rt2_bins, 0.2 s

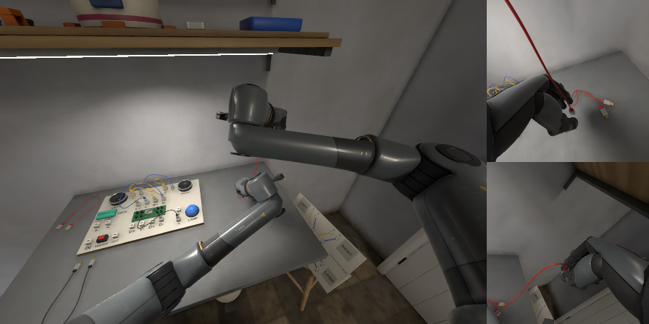R 610 -91 1229, 29 -24 -93, 80 -48 37, 0, tips 17 40 123, 24 56 125, 6 45 122, -14 43 56. L 619 -26 945, 19 -13 -97, -77 -64 -6, 29, tips 17 -24 123, 26 -70 124, 6 -69 125, -13 -40 67. Base. Head 0 36. Camera 138 0 1470, 81 0 -59, 0 -100 0

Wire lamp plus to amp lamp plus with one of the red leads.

0 128 128 128 128 128 128 255 128 128 128 128 128 128 128 128 128 128 128 128 128 128 128 128 128 128 200 128 125 128 128 131 128 128 131 128 128 128 128 128 128 128 128 128
